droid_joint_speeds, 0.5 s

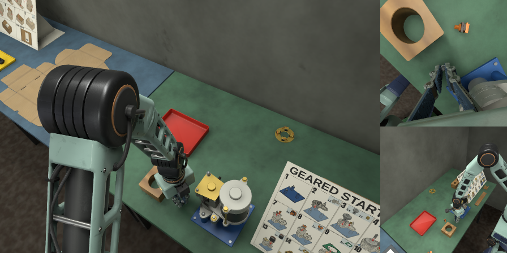R joints -20 37 1 126 -2 17 -47, 382 135 878, -1 0 -100, 94 -35 -1, 10. Torso joints 443. Base. Camera 163 -159 1719, 45 42 -79, 58 -81 -10

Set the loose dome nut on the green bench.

[0.01, 0.02, 0.00, -0.01, 0.00, 0.00, 0.00, 0.82, 0.000, 0.000, 0.000, 0.000]
